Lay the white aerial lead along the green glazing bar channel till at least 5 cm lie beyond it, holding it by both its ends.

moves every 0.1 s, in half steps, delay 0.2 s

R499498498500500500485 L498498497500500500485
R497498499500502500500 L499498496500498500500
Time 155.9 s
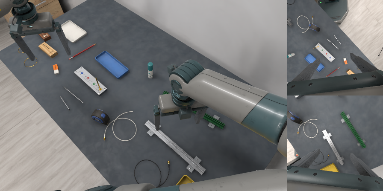C558 R521670325500600500599500516128e566574258 L403652392500600500401500484128e340604337

R492500503500506500470 L502498492500494500472e504492499
R477508513500522500500 L509500482500478500500e504488499
R456518528500542500460 L519502470499460498485
R438524540500558500460e493516597 L526506460496442498500
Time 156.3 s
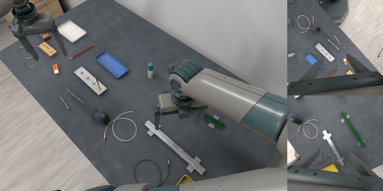C558 R521670325500600500599500514128e566574259 L404653391500600500402500482098e340603337

R431528547500564500500e487514608 L532508454496436498500
R429528548502568499485e480512608 L532508451496432498485
R427530550503572501500e459488610 L534506447496430498500
R421532551503576501500 L535506445497424495500
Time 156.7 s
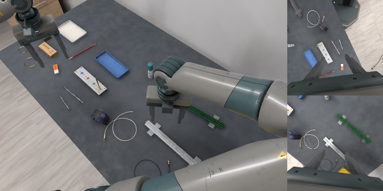C558 R513674331501600499599499486083e565575273 L407654386501600498411500455083e340602337

R416534557501580502485 L537506441497420495485
R407540563501586502500 L540508439497414495500
R404550568502590503485 L544508436497408495485
R402564569504594502500e398504638 L547508434497406492500
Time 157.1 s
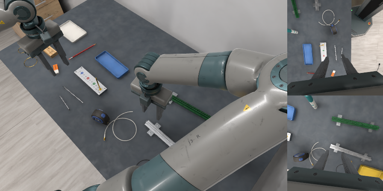C558 R498681341501600499580498440053e555570293 L415655376504600498443500418053e339602337

R404576565504590502494e415538631 L544508436500410493494
R414582559504582502500e433564618 L540508441500420493500
R432574546502564503500e451568591 L531506453499436496500
R455552530501542502500e470552559 L522502468499458496500
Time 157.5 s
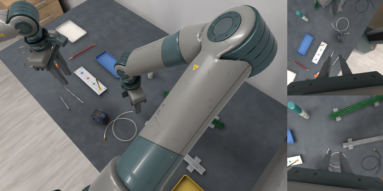C558 R484690352501600499543498410032e537568316 L422657367507600500488501401032e338601337

R475526517503522501500 L509500482499476498500
R489508505503510501500 L503498491499490498500
hold
hold
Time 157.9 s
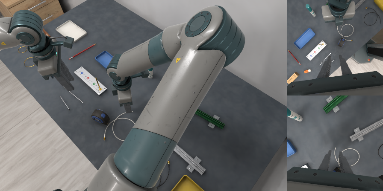C558 R475701358501600499514499401032e530576329 L426658361509600502519500402032e339600336

hold
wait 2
R499496498 L498496497
R498494497 L497496495
hold
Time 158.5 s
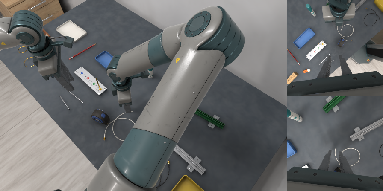C558 R474701359500600500513500401032e530577329 L426658360509600502519500402032e339600336

hold
hold
R501510497500500500496
R501522497500500500494
